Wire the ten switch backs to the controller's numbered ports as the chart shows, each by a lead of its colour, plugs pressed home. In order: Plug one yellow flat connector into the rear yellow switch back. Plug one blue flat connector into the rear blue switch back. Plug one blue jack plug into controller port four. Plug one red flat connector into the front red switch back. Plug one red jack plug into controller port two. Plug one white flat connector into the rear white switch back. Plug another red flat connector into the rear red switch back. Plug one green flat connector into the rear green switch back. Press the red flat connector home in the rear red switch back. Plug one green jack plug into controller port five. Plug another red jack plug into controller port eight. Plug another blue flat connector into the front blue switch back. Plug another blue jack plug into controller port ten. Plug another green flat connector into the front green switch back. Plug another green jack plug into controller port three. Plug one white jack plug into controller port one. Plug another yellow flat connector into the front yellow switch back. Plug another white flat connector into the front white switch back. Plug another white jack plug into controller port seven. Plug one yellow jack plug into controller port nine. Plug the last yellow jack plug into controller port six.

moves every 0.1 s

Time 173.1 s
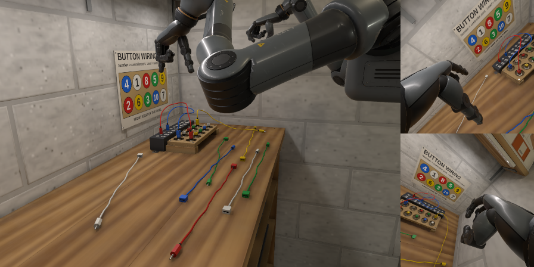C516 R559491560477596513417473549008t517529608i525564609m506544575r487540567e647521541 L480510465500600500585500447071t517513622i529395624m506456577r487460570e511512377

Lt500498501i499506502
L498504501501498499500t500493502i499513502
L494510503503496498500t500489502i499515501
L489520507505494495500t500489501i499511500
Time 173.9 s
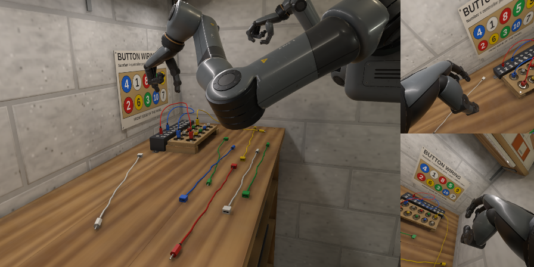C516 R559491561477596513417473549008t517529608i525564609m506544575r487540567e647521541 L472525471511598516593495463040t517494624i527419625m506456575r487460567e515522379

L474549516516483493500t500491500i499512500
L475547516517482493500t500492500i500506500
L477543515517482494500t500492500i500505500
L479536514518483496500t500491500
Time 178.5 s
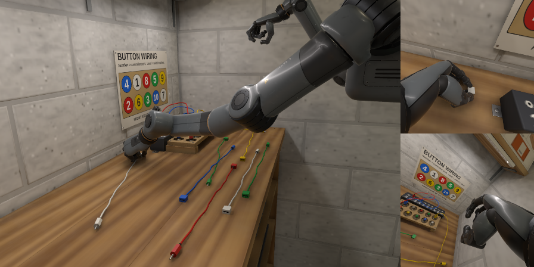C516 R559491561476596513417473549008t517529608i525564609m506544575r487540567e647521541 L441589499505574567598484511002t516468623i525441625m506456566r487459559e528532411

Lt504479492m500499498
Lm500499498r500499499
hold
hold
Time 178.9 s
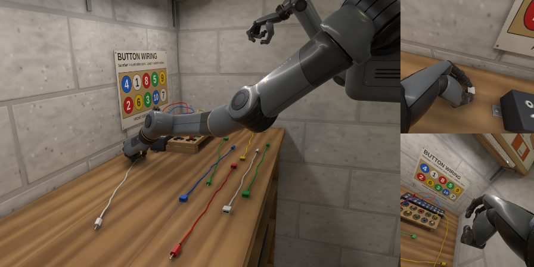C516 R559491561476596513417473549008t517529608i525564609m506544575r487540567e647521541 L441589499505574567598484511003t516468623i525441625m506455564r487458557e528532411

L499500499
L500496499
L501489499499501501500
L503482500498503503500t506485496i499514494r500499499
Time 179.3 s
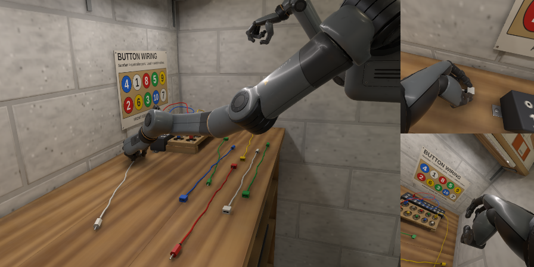C516 R559491561477596513417473549008t517529608i525564609m506544575r487540567e647521541 L441587499505575566598484511002t514467623i525441625m506455563r486458557e528532409

L509478499495506505500t506491498i499509497e496504483
L515478499491509507500e496505479
L520479498488513511500t504489497i499510496
L524482497486517515500t503486496i499513495
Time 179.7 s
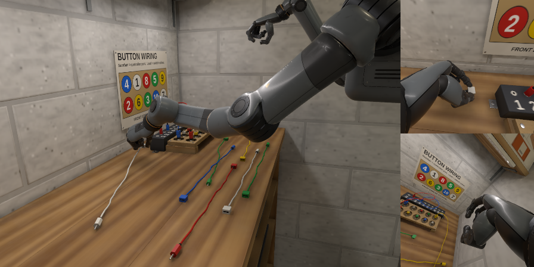C516 R559491560477596513417473549008t517529608i525564609m506544575r487540567e647521541 L446578498503583556600496499004t517468623i525440625m506455563r486457556e527535401

L527484496485519517500t503484495i499515494
L528485496486519518500t503482494i498517493
L529486495488519519500t504480493i499519492
L529486496489519520500t504478493i498521491
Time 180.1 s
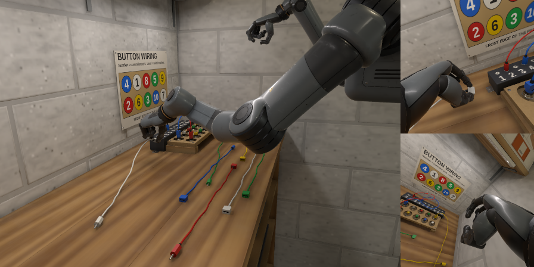C516 R559491561476596513417473549008t517529608i525564609m506544575r487540567e647521541 L458571495492592538593521470003t516468623i525440625m506455563r486457556e527537390

L529487497489520519500t505479493
L528489500489520518500e493492478
L528493503487520516500
L528495506485520515500
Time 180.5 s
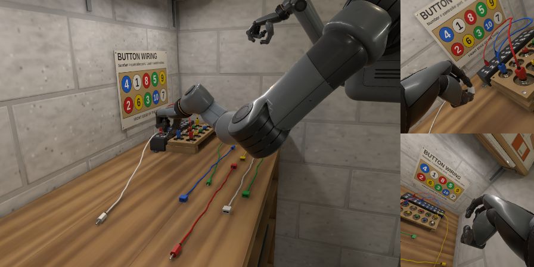C516 R559491560477596513417473549008t517529608i525564609m506544575r487540567e647521541 L470567494475593527572536441003t516467623i525440625m506455563r486457556e525535380

L528496509484520515500t506482494i499518493
L529497510484519515500t506480493i498520491
L529498510485519517500t505487496i499514495
L530499509486519518500t504489497i499512496
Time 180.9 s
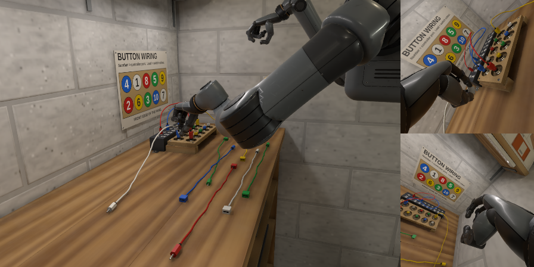C516 R559491561477596513417473549008t517529608i525564609m506544575r487540567e647521541 L482565498458590515542533415003t517467623i525440625m506455563r486457556e521530381

L530500509489520520500t504491498i499510497
L529500509492519520500
L528501514494518519500t502490497e497497505
L526503521495516518500e498498513
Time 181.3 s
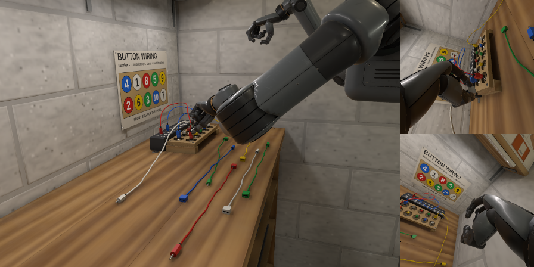C516 R559491560476596513417473549008t517529608i525564609m506544575r487540567e647521541 L494565503437575518506528404004t518469624i525440625m506455563r486457556e519529382

L523505531496513515500
L518507539497510511500
L508506543498507507500t502489497i499511496
L498506542498505504500t502487496i499514495
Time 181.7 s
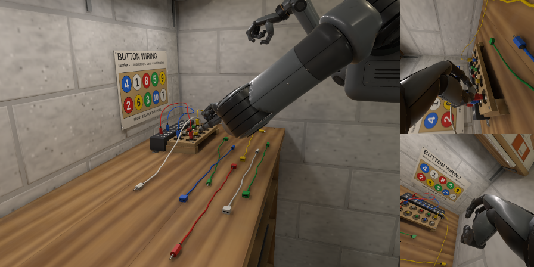C516 R559491561477596513417473549008t517529608i525564609m506544575r487540567e647521541 L501567519427564525486523404004t518468623i525440625m506455563r486457556e521530395

L486503535t503485495i499516494
L477502528500501501500t503482494i499517493e502490529
L471501521t503480493i498519491e500489523
L469500516t503479492i498521490e501492518
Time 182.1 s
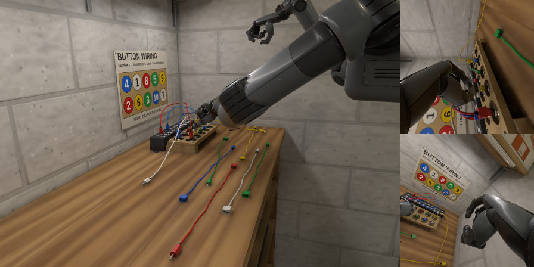C516 R559491561477596513417473549008t517529608i525564609m506544575r487540567e647521541 L493568532426562526483521404003t517468623i525440625m506455563r486457556e523526409

L473501511500500499500t504479493
L479501507t506479492
L486501504i498520491
L492500502t506485496i499514495
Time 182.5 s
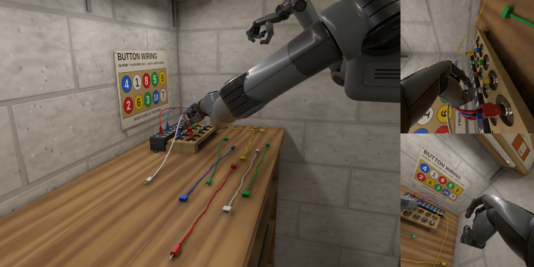C516 R559491561477596513417473549008t517529608i525564609m506544575r487540567e647521541 L483569536427563526484521404003t516468623i525441624m506455563r486457556e523524414

L496499501t505491498i499509497
hold
Lt503490497
hold
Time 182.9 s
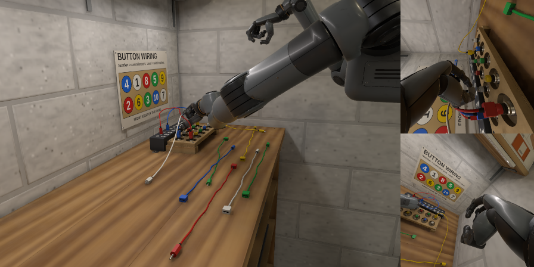C516 R559491561477596513417473549008t517529608i525564609m506544575r487540567e647521541 L482569536427563526483521404004t518469624i525440625m506455563r486457556e524524414

hold
L502501501499499501500
L503503501498499502500
L503502502498499502500
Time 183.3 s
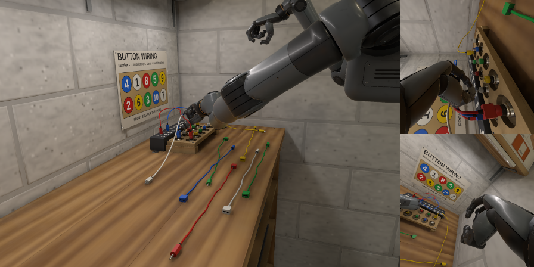C516 R559491560477596513417473549008t517529608i525564609m506544575r487540567e647521541 L483569537426562525484520403004t518469624i525440625m506455563r486457556e524524415

L502501501498498502500
L501502501499499501500
L500503500501500500500
L499503499503500499500
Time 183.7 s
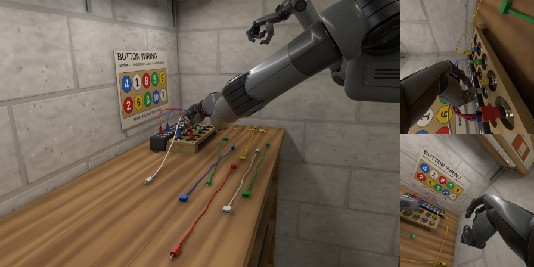C516 R559491561477596513417473549008t517529608i525564609m506544575r487540567e647521541 L483571537424561523485518403004t518469623i525440625m506455563r486457556e525525416

L499503499504500499500
L499502499504500499500
L499503499504500499500
L499503500504500500500t501489497i499511496
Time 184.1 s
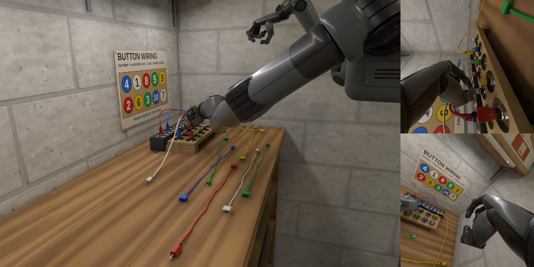C516 R559491561476596513417473549008t517529608i525564609m506544575r487540567e647521541 L483571537425561526485523404002t518467623i525441624m506455563r486457556e527527415

L499503500504500500500t501487496i499513495
L499504499503500499500t502485495i499515494
L499504499502500500500t503483495i498517493
L498504499501500500500t504481494i498519492
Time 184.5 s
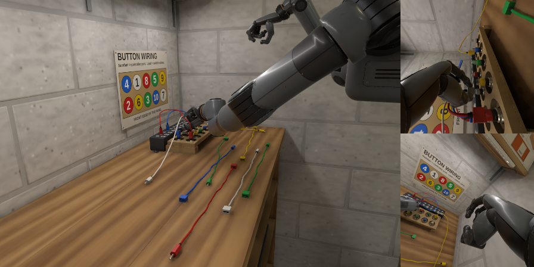C516 R559491560476596513417473549008t517529608i525564609m506544575r487540567e647521541 L483572537425560530486529405002t515466623i525441624m506455563r486457556e528530415

Lt505480493i498520491
Lt506480493
Lt507480493
hold
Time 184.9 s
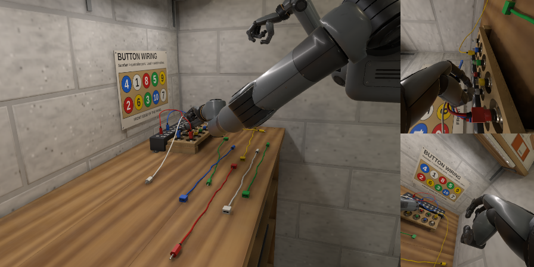C516 R559491560476596513417473549008t517529608i525564609m506544575r487540567e647521541 L483572537425559530485529405002t514467623i525441624m506455563r486457556e529530415

L498503500501500500500
L497504500504500498500
L496505499508500495500
L496507499507500495500
